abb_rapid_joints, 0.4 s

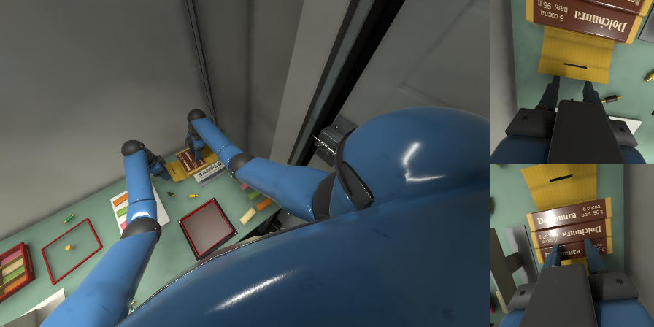R joints -9 43 51 18 -93 -88, 656 -59 51, -4 30 -95, 99 14 0, 47. L joints -8 34 65 8 -97 -73, 635 108 37, 2 -15 -99, -99 -14 0, 47. Torso joints 706. Base. Camera 90 -34 768, 46 -26 -85, -50 -87 0
T_ROB_R: MoveAbsJ [-8.6,42.6,51.4,17.9,-93.4,-88.1], vmax, fine, tool0;
T_ROB_R: g_MoveTo 47.0;
T_ROB_L: MoveAbsJ [-7.8,34.4,65.0,8.2,-96.9,-73.2], vmax, fine, tool0;
T_ROB_L: g_MoveTo 46.9;
Set_torso [706.2];
Set_base [0.0,0.0,0.0];

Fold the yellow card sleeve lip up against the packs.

T_ROB_R: MoveAbsJ [-8.6,42.6,50.9,18.0,-92.8,-88.2], vmax, fine, tool0;
T_ROB_R: g_MoveTo 46.9;
T_ROB_L: MoveAbsJ [-12.6,38.3,63.3,1.6,-101.0,-69.2], vmax, fine, tool0;
Set_base [-0.1,0.2,0.0];
